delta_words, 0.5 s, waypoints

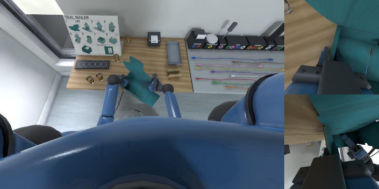R 8 728 404, -72 46 52, -59 -1 -81, 7. L -132 756 426, 18 86 48, 84 11 -53, 26. Base. Camera 1563, 0 93 37, 100 0 0

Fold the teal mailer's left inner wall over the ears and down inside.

R left 2 down 2 tipaway 0 close 7 L right 3 down 9 near 1 tipnear 1 ccw 1 tipright 1 close 7 B500500500
